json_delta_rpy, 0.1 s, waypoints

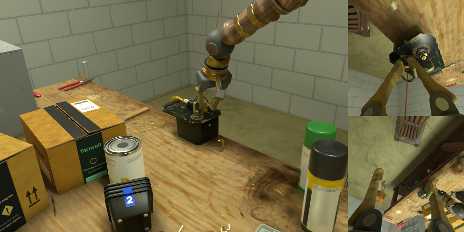R 363 21 379, 0 0 -100, 0 100 0, 100. L 564 301 101, 24 -27 -93, 75 66 0, 10. Camera 322 1119 468, 36 -83 -42, -93 -37 -6

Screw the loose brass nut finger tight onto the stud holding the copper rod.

{"right": {"position": {"x": 0.0, "y": 0.4, "z": -0.3}}, "left": {"position": {"x": -0.2, "y": 3.0, "z": -0.4}, "rotation": {"roll": -0.1, "pitch": 0.0, "yaw": 4.8}, "grip": 0.07}}
